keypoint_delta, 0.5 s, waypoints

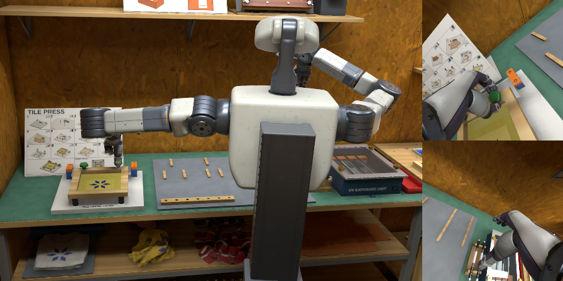R 363 463 1789, 0 100 0, 4 0 100, 96, tips 15 -12 123, 21 106 124, 4 106 125, -13 107 122, -28 104 102. L -364 769 1721, 0 100 -1, 19 -1 -98, 29, tips 16 -26 124, 24 -69 125, 6 -69 125, -10 -42 56, -22 -42 51. Base. Camera 869, 1 36 93, 100 -4 0

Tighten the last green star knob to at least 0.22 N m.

R500500500 L500499501475500517524500483t500486496i499508498m501507498r500500500l500501501 B500500500
